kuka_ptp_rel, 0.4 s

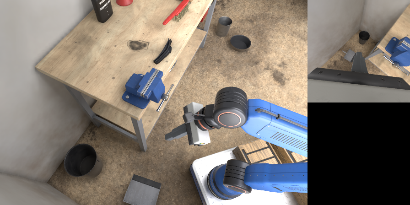R joints 37 -28 109 14 67 -27, 616 -258 121, 55 -14 -83, -22 -98 2, 0. Camera 722 -46 825, -12 -46 -88, -96 29 -3

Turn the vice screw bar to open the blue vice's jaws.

PTP_REL {A1 17.50, A2 -0.69, A3 0.85, A4 12.67, A5 0.17, A6 -16.96}
GRIP(0.4)
